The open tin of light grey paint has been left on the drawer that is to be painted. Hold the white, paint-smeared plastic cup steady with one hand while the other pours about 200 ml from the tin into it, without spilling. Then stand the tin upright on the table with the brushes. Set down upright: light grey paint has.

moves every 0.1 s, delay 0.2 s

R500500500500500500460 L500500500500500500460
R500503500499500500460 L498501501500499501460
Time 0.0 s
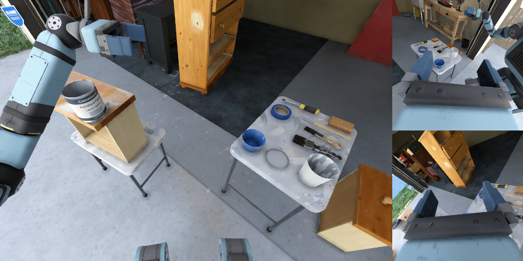C550 R622544340497507600594535501094e668582214 L467545365600507493494490401094e383597294

R501507499498500500460 L494503502499498503460
R503514499496501500466 L487506504498496505460
R505522498494502500500 L479509506497494508479
R506530497491502500500 L472512508497493511500
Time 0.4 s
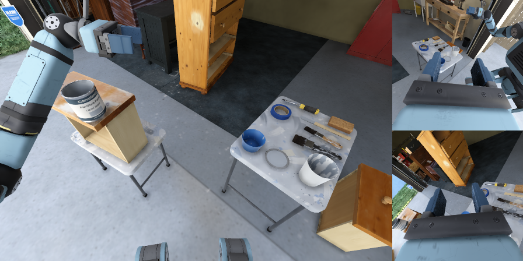C550 R622547339497509600594535500054e668582213 L465546366599510495496489401054e382596293

R507538497489503500500 L468515509496491513500
R508542497488503500500 L467516510495490514500
R508544496488503500500 L466516510495490514500
R509545496487503500500 L465515510496490514500
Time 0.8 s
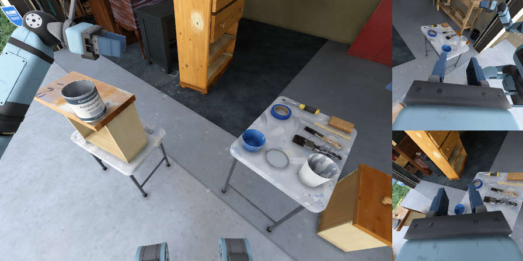C550 R625561338501523597594534491044e667582209 L452552370596527506511484402044e372591290

R509545496487503500500 L465516510496491514500
R508544495487503500500e500498496 L465516510495491514500
R508544495487503500500 L465515510495490515500
R509544496487503500500 L464515509496490515500
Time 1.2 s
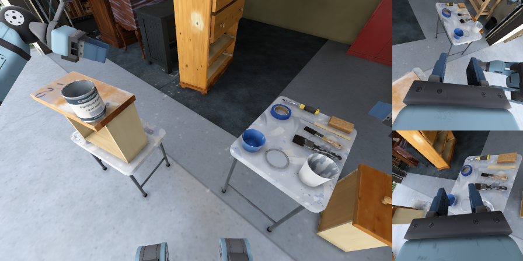C550 R629581336505541591593531481044e667580205 L437559374586547517529481406044e362584285

R509544495487503500500 L464515509496490514500
R509544495487503500500 L464516509495490514500
R509544495487504500500 L464515509495490514500
R508544495487504500500e505496509 L463515509496490515500
